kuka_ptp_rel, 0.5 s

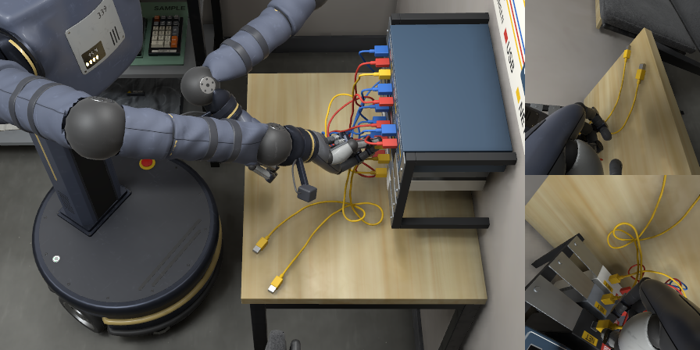R joints 113 4 -134 80 12 4 -62, 660 140 191, 56 83 5, -5 9 -99, 0, tips 15 38 123, 16 59 125, 7 45 63, -10 42 56, -22 41 51. L joints 81 23 -95 122 34 -99 59, 479 54 79, 23 44 -87, -89 47 0, 15, tips 17 -25 107, 17 -68 107, 7 -44 74, -10 -40 66, -22 -39 60. Torso joints 647. Camera 1019 -656 1394, -34 43 -84, 81 58 -3

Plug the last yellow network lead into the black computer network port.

R: PTP_REL {A1 -0.95, A2 -0.21, A3 0.43, A4 -1.69, A5 -0.08, A6 1.10, A7 -0.01}
R: GRIP(0.2)
L: PTP_REL {A1 -0.02, A2 0.11, A3 0.00, A4 -0.07, A5 0.00, A6 0.17, A7 -0.08}
L: GRIP(15.0)
